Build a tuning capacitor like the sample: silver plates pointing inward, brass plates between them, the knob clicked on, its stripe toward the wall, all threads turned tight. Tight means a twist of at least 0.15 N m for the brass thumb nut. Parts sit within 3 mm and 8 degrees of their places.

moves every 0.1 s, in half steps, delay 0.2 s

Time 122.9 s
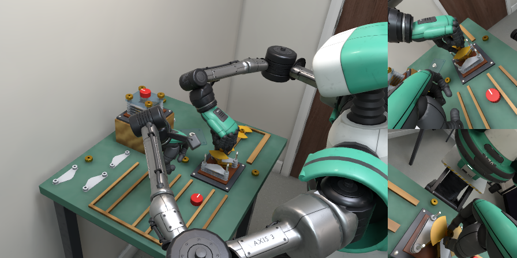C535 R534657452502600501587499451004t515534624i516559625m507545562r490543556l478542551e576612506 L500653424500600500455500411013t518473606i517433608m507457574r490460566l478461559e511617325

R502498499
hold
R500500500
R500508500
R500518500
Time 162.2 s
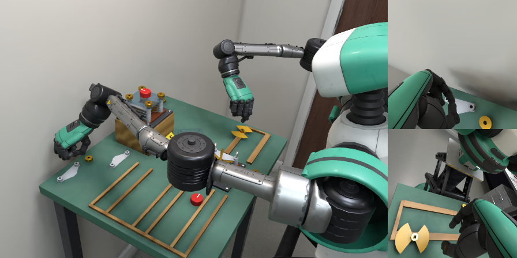C535 R553657496500600500567500425015t515525624i515567625m506544574r490540565l478539559e613612527 L427666442500600500594500535000t517461606i519449607m507457568r490459561l479460555e508617387

R518528525502470499500e500502500
R513518517502482499500e504494500
R505508507500490500500
R503502501500496500500
R500500500
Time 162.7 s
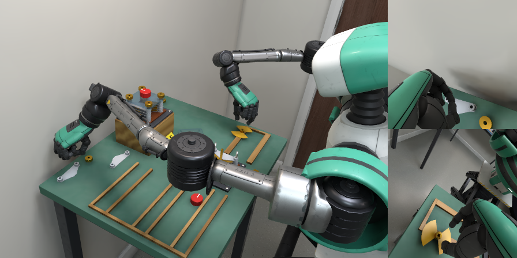C535 R557664503500600500586500449016t515526625i515568626m506544574r490540566l479539560e614612528 L427666442500600500594500535000t517461606i519449607m507457568r490459561l479460555e508616387

hold
hold
R502504499
R504512499
R506522498500502500500
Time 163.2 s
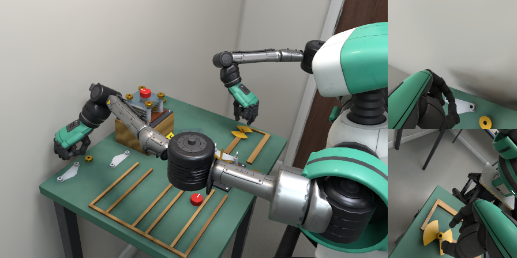C535 R558664504500600500586500449016t515526625i515568626m506544574r490540566l479539560e613612528 L427666442500600500594500535000t517461606i519449607m507457568r490459561l479460555e508617387

R504528499
R504528499500502500500
R502524499
R500520500
R499518498
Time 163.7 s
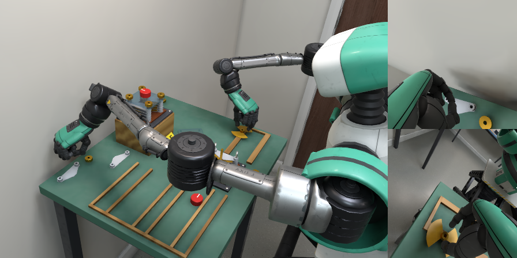C535 R558671503500600500585500448016t515526625i515568626m506544574r490540566l479539560e614615528 L427666442500600500594500535000t517461606i519449607m507457568r490459561l479460555e508617387

R501516497
R502512499
hold
hold
R500500500t500505500i500496500
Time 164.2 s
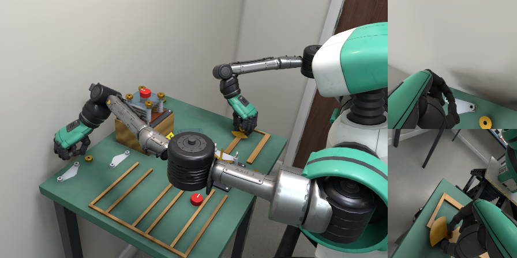C535 R559675503500600500586500448016t515526625i515568626m506544574r490540566l479539560e614616528 L427666442500600500594500535000t517461606i519449607m507457568r490459561l479460555e508617387

Rt500507500i500494500
Ri500494500 Li500502499
Rt499506500i500493500
Rt500506499i500498499
Rt500506499i500499499
Rt500503499i501494499
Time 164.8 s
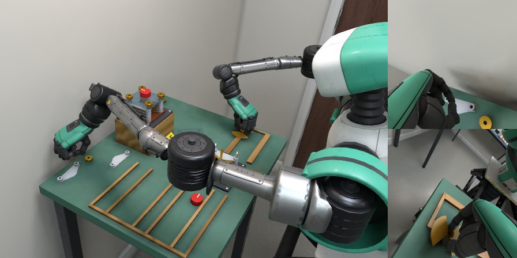C535 R559675503500600500586500448005t515533625i515563626m506544574r490540566l479539560e614616528 L427666442500600500594500535000t517461606i519449607m507457568r490459561l479460555e508617387

Rt500506498i501489498m500500499r500500499l500500499
Rt501510497i502485496m500500497r500500497l501500497
Rt501511496i502484495
R498498501m500500497r500500497
R498492501m500500497r500500497l501500498
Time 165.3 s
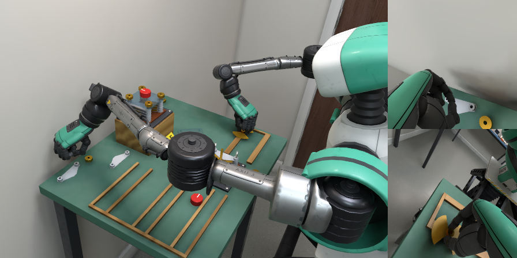C535 R559675503500600500586500448002t515536624i515561626m506544572r490540564l479539557e614616528 L427666442500600500594500535000t517461606i519449607m507457568r490459561l479460555e508617387

R498484501m500500497l500500498
R500474500t501511497m500500497r500500497l500500498
R502468499i502487496m500500497r500500497l500500498e500484500
R502472499
R502478499i502488496m500500497r500501497l500501498
